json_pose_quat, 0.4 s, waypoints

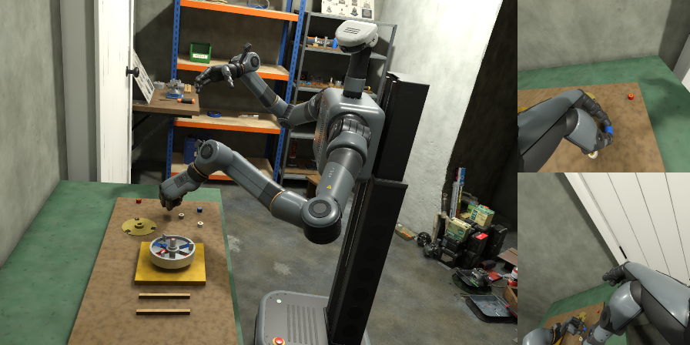R 510 -103 351, -3 92 -38, 100 1 -5, 96, tips 17 -13 122, 29 106 124, 6 107 125, -18 107 121. L 560 249 52, 13 -39 -91, -81 -57 13, 1, tips 16 -33 124, 24 -57 125, 6 -44 69, -13 -41 62. Camera 321 1357 648, -1 -92 -38, -99 -5 13
{"right": {"position": [0.510, -0.103, 0.351], "rotation": [0.410, -0.596, -0.580, -0.375], "gripper": 0.096, "thumb": [0.017, -0.013, 0.122], "index": [0.029, 0.106, 0.124], "middle": [0.006, 0.107, 0.125], "ring": [-0.018, 0.107, 0.121]}, "left": {"position": [0.560, 0.249, 0.052], "rotation": [0.150, 0.874, -0.437, 0.149], "gripper": 0.001, "thumb": [0.016, -0.033, 0.124], "index": [0.024, -0.057, 0.125], "middle": [0.006, -0.044, 0.069], "ring": [-0.013, -0.041, 0.062]}}

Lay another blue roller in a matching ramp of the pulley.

{"right": {"position": [0.509, -0.103, 0.351], "rotation": [0.409, -0.596, -0.581, -0.374]}, "left": {"position": [0.535, 0.348, 0.082], "rotation": [0.157, 0.750, -0.636, 0.097], "gripper": 0.000, "thumb": [0.018, -0.038, 0.122], "index": [0.024, -0.053, 0.123]}}
